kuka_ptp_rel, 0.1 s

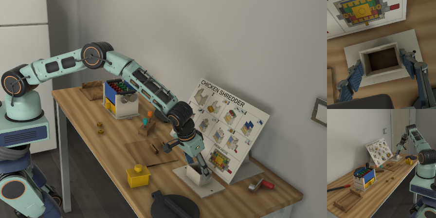R joints 46 60 -12 60 38 52 -75, 545 -505 50, 40 2 -92, 5 -100 0, 79. Torso joints 380. Base. Camera -181 -1383 827, 48 77 -43, 86 -50 7

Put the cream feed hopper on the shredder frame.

PTP_REL {A1 -0.08, A2 -0.70, A3 -0.19, A4 -0.16, A5 -0.29, A6 0.79, A7 0.49}
GRIP(69.7)
